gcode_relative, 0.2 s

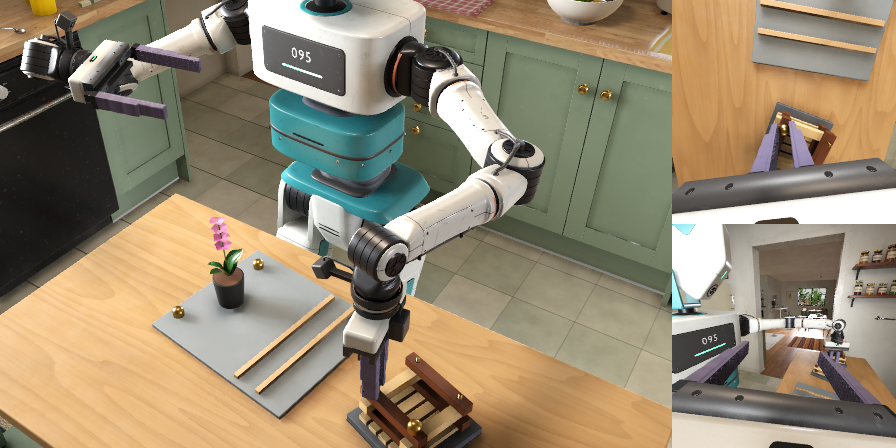R 412 -54 383, -37 93 -7, 93 35 -13, 128. L 535 446 94, 0 0 -100, -97 -25 0, 19. Base. Camera 1130 837 952, -62 -48 -61, -61 80 -1

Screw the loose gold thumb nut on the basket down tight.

T2 G91 G1 X0.1 Y0.0 Z0.0 A-0.3 B0.3 C-23.4 S13.6
